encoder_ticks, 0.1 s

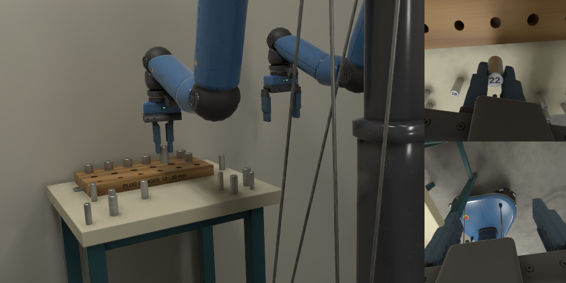R joints -4 17 96 0 -113 4, 526 -182 140, 0 0 -100, 0 -100 0, 94. L joints 0 8 101 0 -109 -14, 479 217 102, 0 1 -100, -23 -97 -1, 21. Torso joints 807. Base. Camera -715 649 358, 89 -42 -19, -44 -90 -5
1999,2238,3142,2048,765,2097,94,2048,2138,3199,2043,806,1893,21,807,0,0,2048

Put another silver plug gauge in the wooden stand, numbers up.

1999,2237,3143,2048,764,2097,94,2021,2204,3113,2048,830,1933,0,807,0,0,2048
